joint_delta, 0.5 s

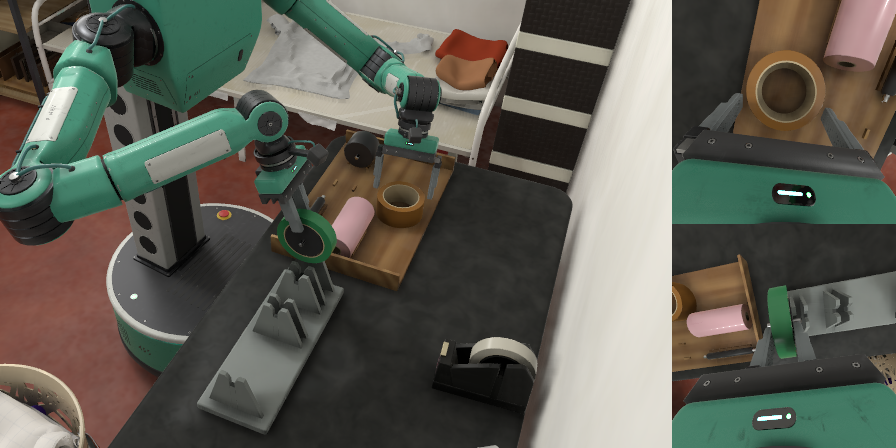R joints 76 63 -69 122 -105 89 48, 545 -294 200, 31 5 -95, 15 -99 0, 27. L joints 48 21 -48 98 -122 95 -21, 597 40 64, 8 -33 -94, -97 -24 0, 110. Torso joints 549. Camera 1031 -1030 992, -36 64 -67, 86 51 3

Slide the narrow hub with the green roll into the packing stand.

R465503483503464465505474 L492475484468475476494500
